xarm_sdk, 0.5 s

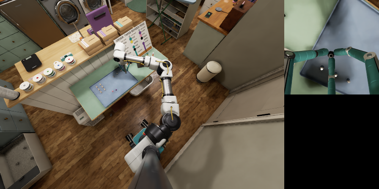R 686 -307 86, 0 0 -100, -2 100 0, 12, tips 0 -14 198, 10 6 199, -10 6 199. Base. Camera 129 -45 952, 27 -24 -93, -66 -75 0
arm.set_servo_cartesian([686.4, -306.6, 86.0, 179.9, 0.0, -178.8])
arm.set_gripper_position(60)
arm.move_thumb(0.0, -14.4, 198.4)
arm.move_index(10.0, 5.8, 198.8)
arm.move_middle(-10.1, 6.0, 198.8)
base.move(0.0, 0.0, 0.0)

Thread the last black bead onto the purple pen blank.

arm.set_servo_cartesian([692.5, -411.9, 154.1, 180.0, 0.0, -178.8])
arm.set_gripper_position(0)
arm.move_thumb(0.0, -12.2, 198.1)
arm.move_index(6.0, 3.3, 197.0)
arm.move_middle(-5.3, 3.7, 197.3)
